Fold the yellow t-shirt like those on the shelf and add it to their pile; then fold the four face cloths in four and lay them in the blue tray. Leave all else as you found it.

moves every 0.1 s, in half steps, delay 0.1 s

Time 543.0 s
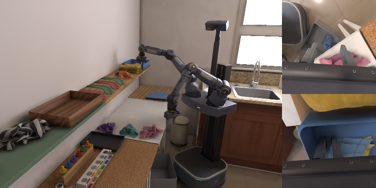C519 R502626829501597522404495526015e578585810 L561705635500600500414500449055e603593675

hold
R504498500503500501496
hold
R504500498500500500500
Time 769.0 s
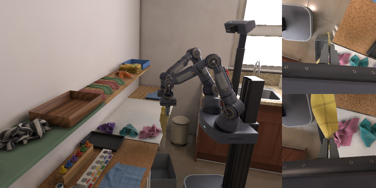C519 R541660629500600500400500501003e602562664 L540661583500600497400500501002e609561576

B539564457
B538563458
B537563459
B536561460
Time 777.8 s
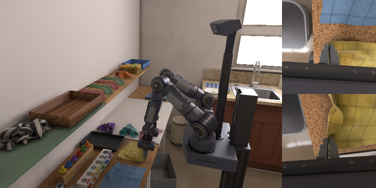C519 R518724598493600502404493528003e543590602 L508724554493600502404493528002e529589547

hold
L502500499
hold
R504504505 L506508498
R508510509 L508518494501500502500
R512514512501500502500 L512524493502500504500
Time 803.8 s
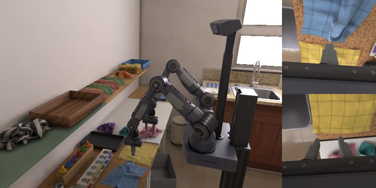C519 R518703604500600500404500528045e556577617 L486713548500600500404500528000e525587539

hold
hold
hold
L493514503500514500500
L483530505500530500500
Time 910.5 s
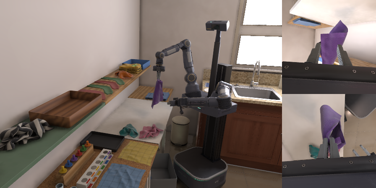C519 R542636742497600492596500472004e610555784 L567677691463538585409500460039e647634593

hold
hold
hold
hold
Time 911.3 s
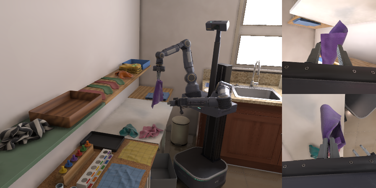C519 R542636742497600492596500472004e610555784 L567677691463538585409500460039e647634593

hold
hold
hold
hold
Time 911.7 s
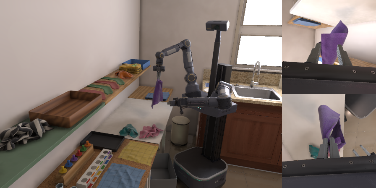C519 R542636742497600492596500472004e610555784 L567677691463538585409500460039e647634593

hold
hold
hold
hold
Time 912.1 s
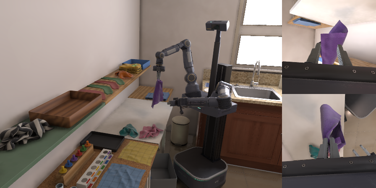C519 R542636742497600492596500472004e610555784 L567677691463538585409500460039e647634593

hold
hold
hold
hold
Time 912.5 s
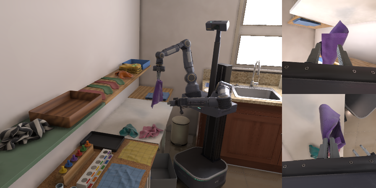C519 R542636742497600492596500472004e610555784 L567677691463538585409500460039e647634593

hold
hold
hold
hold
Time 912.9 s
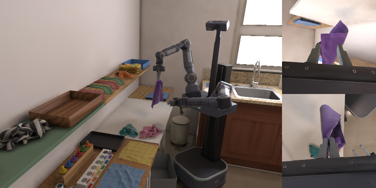C519 R542636742497600492596500472004e610555784 L567677691463538585409500460039e647634593

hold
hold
R503498501500514500500
R504498500500528500500
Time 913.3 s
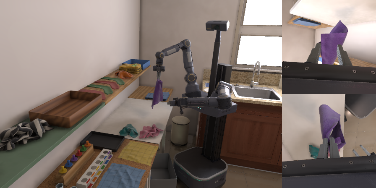C519 R542636742497600492594500466004e610555784 L567677691463538585409500460039e647634593

R506498499500536500500
R506498499500536500500
R504498498500536500500
R504498498500536500500 L501500502
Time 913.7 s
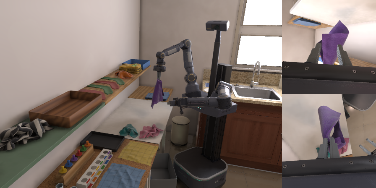C519 R543636742495600493584500446004e611555784 L567677691463538585409500460039e647634593

R504498498500536500500
R504498500500536500500 L500500504
R506500499500536500500 L495500513
R506500499500536500500 L487502521
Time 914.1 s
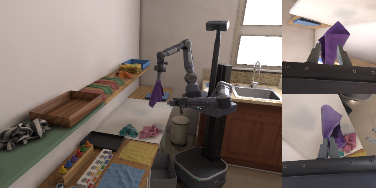C519 R544636742494600494568500427004e612555784 L566677692462538585409500459039e646635594

R504498500500536500500 L481504528503498501500
R504498500498536501500 L481506528
R506498499498536501500 L481506528
R507498501500536500500 L481504528501500502500
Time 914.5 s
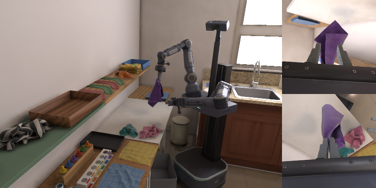C519 R544636742492600496545500410004e613555784 L561679699462536585409500459039e639636597

R504498500500536500500 L481504528503498501500
R504500500500536500500 L481504528503498501500
R506500499500536500500 L481502526
R507498501500536500500 L481504528501500502500
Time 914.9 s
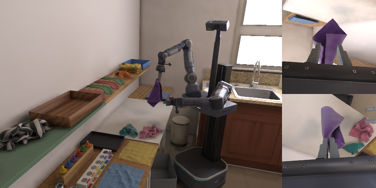C519 R545636741491600498520500402004e613555784 L557679704461535585409500458039e634638600

R506498499500536500500 L481504526
R506498499500536500500 L483504527503498501500
R506498499500536500500 L481504528
R506498499500536500500 L481504528503498501497
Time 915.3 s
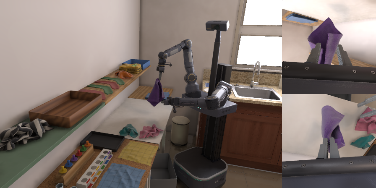C519 R546636741491600500498500400004e613555784 L553681709460534585410500457039e628641603

R506498499500536500500 L481504528
R506500499500536500500 L482504525
R506498499500536500500 L482504525501500502500
R506498499500536500500 L481504528
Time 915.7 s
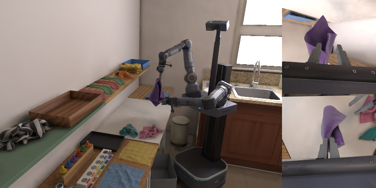C519 R547636741492600502470500405004e612555784 L548682715459532586410500457036e623643607

R506498499500536500500 L481504528503498501500
R506500499500534500500 L482504525
R504500500500522500500 L491502515
hold
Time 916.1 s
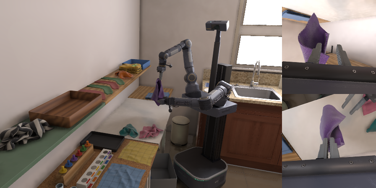C519 R547636741493600504453500412004e612555784 L545683719459531585410500456036e619645611

hold
hold
hold
hold
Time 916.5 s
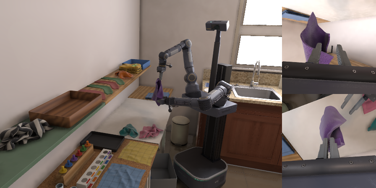C519 R547636741493600504453500412004e612555784 L545683719459531585410500456036e619645611

hold
hold
hold
hold
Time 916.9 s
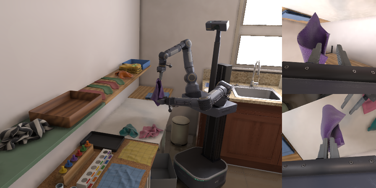C519 R547636741493600504453500412004e612555784 L545683719459531585410500456036e619645611

hold
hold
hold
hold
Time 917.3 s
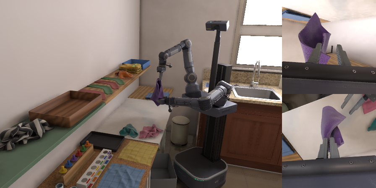C519 R547636741493600504453500412004e612555784 L545683719459531585410500456036e619645611

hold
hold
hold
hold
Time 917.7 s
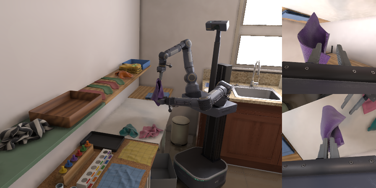C519 R547636741493600504453500412004e612555784 L545683719459531585410500456036e619645611

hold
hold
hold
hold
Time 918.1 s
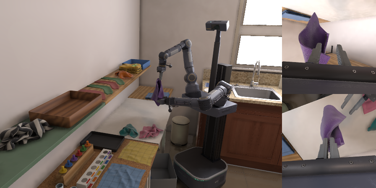C519 R547636741493600504453500412004e612555784 L545683719459531585410500456036e619645611

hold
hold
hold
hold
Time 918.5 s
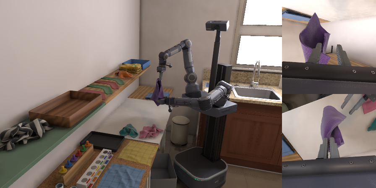C519 R547636741493600504453500412004e612555784 L545683719459531585410500456036e619645611

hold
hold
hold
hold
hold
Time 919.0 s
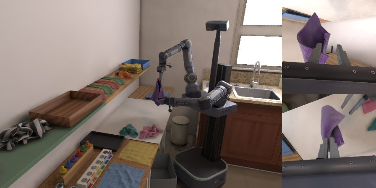C519 R547636741493600504453500412004e612555784 L545683719459531585410500456036e619645611

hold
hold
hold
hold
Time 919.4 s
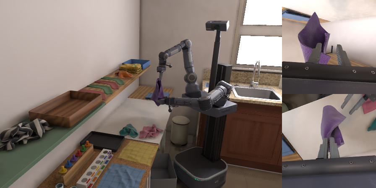C519 R547636741493600504453500412004e612555784 L545683719459531585410500456036e619645611

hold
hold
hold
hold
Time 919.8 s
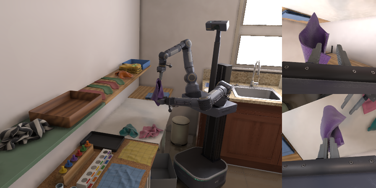C519 R547636741493600504453500412004e612555784 L545683719459531585410500456036e619645611

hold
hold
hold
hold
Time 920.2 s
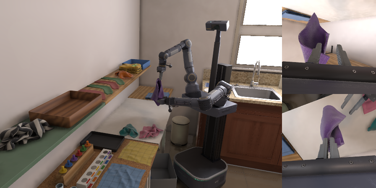C519 R547636741493600504453500412004e612555784 L545683719459531585410500456036e619645611

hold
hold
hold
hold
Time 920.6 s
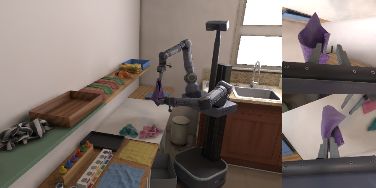C519 R547636741493600504453500412004e612555784 L545683719459531585410500456036e619645611

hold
L505504511501498502497
L509510520501496502496
L513512525500496500500
L510510524500496500500
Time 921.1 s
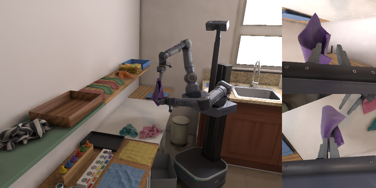C519 R547636741493600504453500412004e612555784 L546684722457531585411500454036e618645613

L503510527
L492510527500498500500
L485508526
L486508528
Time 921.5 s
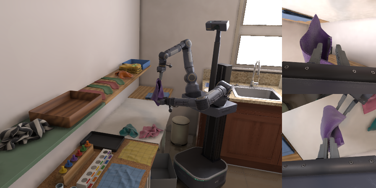C519 R547636741493600504453500412004e612555784 L545687728456531584412500453032e614646617

L487510525
L489508524
L492504517
hold
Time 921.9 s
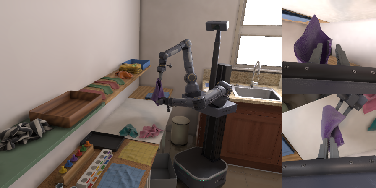C519 R547636741493600504453500412004e612555784 L542689733456531584412500453032e611648621

hold
L503498497500500500468
hold
L502498499
hold
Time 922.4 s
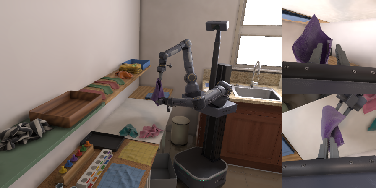C519 R547636741493600504453500412004e612555784 L542689732456531584412500453025e611648621

hold
hold
hold
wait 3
R503500507502484504500 L503490486490502496500
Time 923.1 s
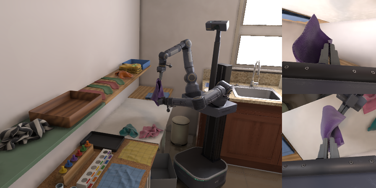C519 R547636741493600504453500412004e612555784 L542688732456531584412500453003e611648621

R502504514502468506500 L503478471478504490500
R502506519501462506500 L503470462473506488500
R502506519501460506500 L503472462473506488500
R501504517501460506500 L502474460475506487500
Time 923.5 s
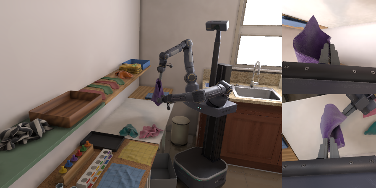C519 R547637745488599502476499403004e616555784 L542684726461548579410500456003e609625622

R500504515503460507500 L502472460475504487500
R497506512501464508500 L507472466476504489500
R491508510499466509500 L512474473478504490500
R489508509499468509500 L516476476479504492500
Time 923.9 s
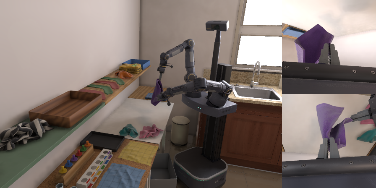C519 R546639747483598499502499400004e620554784 L543679718468563571409500459003e611606627

R488508507499470509500 L516478476479504492500
R490508507498470510500 L516478476481504491500
R490508507498470510500 L515478474481504491500
R490506507499470509500 L518478475481504491500
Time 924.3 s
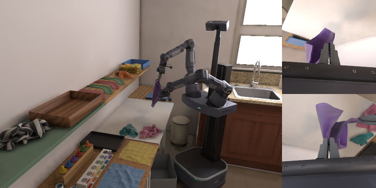C519 R543641749477597494523499403004e622554784 L546674713474574562408500461003e614594632

R489508505499470509500 L516478476479504492500
R493510505498470510500 L510476478480504493500
R497514503494468511500 L507474480480504493500
R500514500493468509500 L505476481479504492500
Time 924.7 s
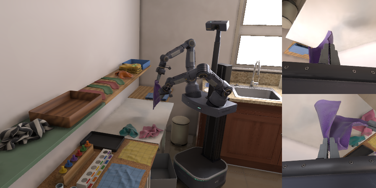C519 R541643750473595487543500410004e623554784 L548670709480584551407500463003e617586638

R502516499493468509500 L503474481479504492500
R500516500493470509500 L503476481480504493500
R501516502494468511500 L505474481480504493500
R502516499494468511500 L505474481479504492500
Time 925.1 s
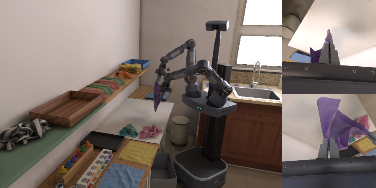C519 R540647750471593476562499421004e623554785 L548665705486591539406500466002e618581644

R502516499493468509500 L506474482479504492500
R501516497492470508500 L503476486480504493500
R502518495491470508500 L502478488480504493500
R502520490489470509500 L502478490480504493500
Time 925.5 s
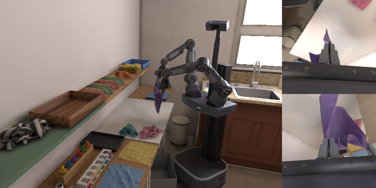C519 R540650750471590466575499434004e620554785 L548661702491596527405500468002e618578650

R502522490488468507500 L504476490478504494500
R501520493490468507500 L504476490478504494500
R503520492489468509500 L503476488480504493500
R503520492489468509500 L502476488480504493500
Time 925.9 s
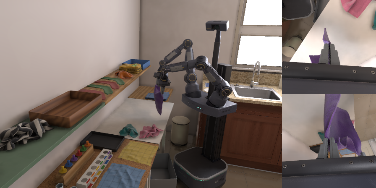C519 R540656748476584451589499454004e613555784 L548655700497599511404500471002e617577656

R505522491488468507500 L502476490480504493500
R504522490487468505500 L503478492482504494500
R503522486486470504500 L502480495485504496500
R504522483486468504500 L503478497486504497500
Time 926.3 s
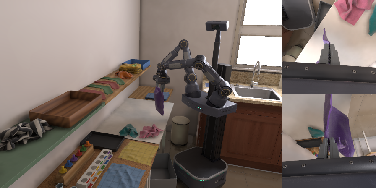C519 R540661746485578440597499474004e602557783 L548651698501600498404500473002e616577662

R504524483484468503500 L502480499486504497500
R504522483484470503500e438526507 L501480497488504497500
R504522483486470502500e439530511 L501480497488504497500
R504522485486470502500 L503480497488504497500
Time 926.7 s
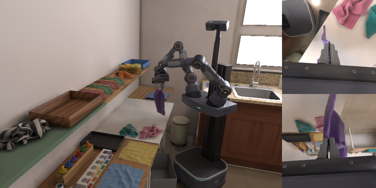C519 R540666743498571430600499496004e590562784 L548647698503599489403500476002e615577667

R506524482484472503500 L504480498488504497500
R505530472478482500500 L499478503493506499500
R507538460471492499500 L499474507497508499500
R508542453467498499500 L498472510500508500500
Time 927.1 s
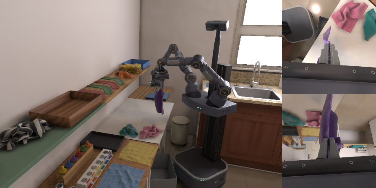C519 R541672737508559420599500510004e577571786 L547643698504598483402501480002e614578671

R508538457469500498500 L498474510500506500500
R506524473481500497500 L501484506
R502508490493500499500 L503492501500502500500
hold
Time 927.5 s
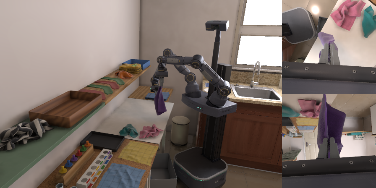C519 R541678731509547412599500510004e568579789 L547640700504598483402501482002e614578672

hold
R504498500
hold
R504498500500500500516
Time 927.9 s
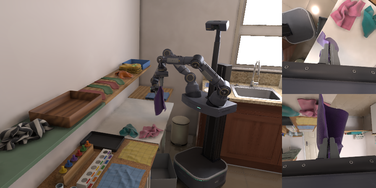C519 R541678731509547412599500510004e569579789 L547639700504598483402501482002e614578672

hold
R502498499
hold
hold
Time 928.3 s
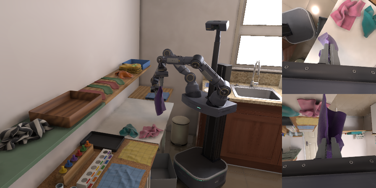C519 R541678731509547412600500510020e569579789 L547639700504598483402501482002e614578672

hold
R504498498500500500520
hold
hold
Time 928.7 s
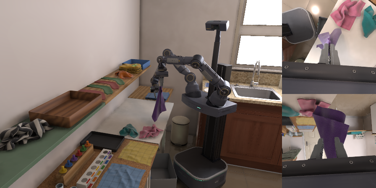C519 R541678731509546412599500510040e569579789 L547639700504598483402501482002e614578672

hold
R503500501
R502504514498500501500
R501510532496500500500
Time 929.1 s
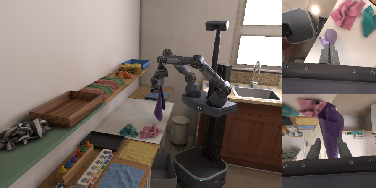C519 R541678732509546412599500510040e568580789 L547639700504598483402501482002e614578672

R498514542494500501500
R497516545494500501500
R497516545494500501500
R498514542494500501500
